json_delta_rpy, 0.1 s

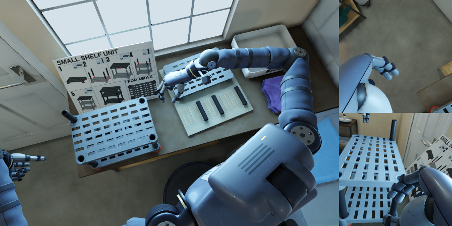R 448 -7 1135, -29 45 -84, 57 79 23, 28, tips 15 25 125, 24 68 126, 7 68 125, -10 40 66, -22 39 59. L 466 530 1166, -11 -46 -88, -20 -86 47, 72, tips 15 -3 124, 24 -90 125, 6 -90 125, -10 -40 66, -21 -39 60. Base. Camera 135 170 1976, 29 -17 -94, -51 -86 0

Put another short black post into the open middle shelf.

{"right": {"position": {"x": -8.6, "y": -15.6, "z": -8.5}, "rotation": {"roll": -2.4, "pitch": -2.6, "yaw": 2.0}}}
